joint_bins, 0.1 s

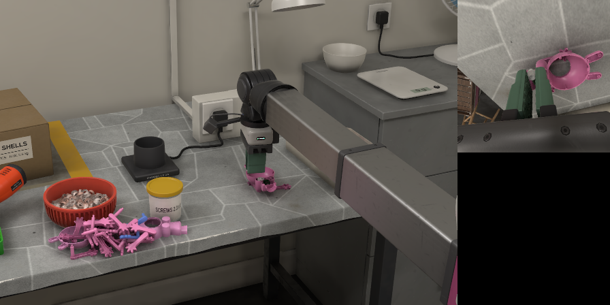R joints -47 93 274 260 0 -93 105, 677 780 71, 0 0 -100, 85 52 0, 9. Camera -750 281 807, 84 33 -42, 37 -93 1

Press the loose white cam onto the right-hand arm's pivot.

129 128 127 128 128 128 158 1
